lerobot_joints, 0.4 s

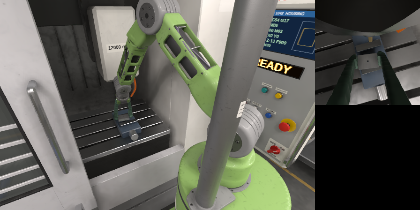R joints -21 41 107 -67 14 92, 730 169 990, 48 -7 -87, -15 -99 -1, 69. Torso joints 104. Camera -162 378 1596, 76 -39 -51, -46 -89 0
{"j1.pos": -20.5, "j2.pos": 41.3, "j3.pos": 106.9, "j4.pos": -67.0, "j5.pos": 14.5, "j6.pos": 92.2, "grip.pos": 49, "t1.pos": 103.8}

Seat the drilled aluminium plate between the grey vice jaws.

{"j1.pos": -16.9, "j2.pos": 40.7, "j3.pos": 109.9, "j4.pos": -90.7, "j5.pos": 8.8, "j6.pos": 105.5, "grip.pos": 41, "t1.pos": 103.8}
